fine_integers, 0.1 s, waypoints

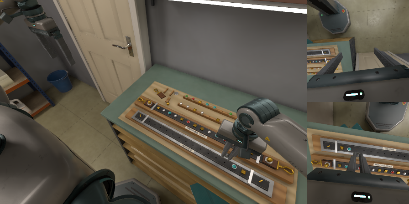R 436 -372 86, 0 0 -100, 7 100 0, 13. L 401 397 334, 0 0 -100, 0 100 0, 128. Base. Camera 118 -285 666, 54 39 -74, 51 -86 -8
43590,-37217,8578,1176,31362,21,1257,40091,39679,33414,-24,-31388,47,12800,0,0,0

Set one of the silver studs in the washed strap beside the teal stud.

42759,-37760,8393,979,31386,41,24,40165,39754,33405,-25,-31395,41,12800,-12,-10,2
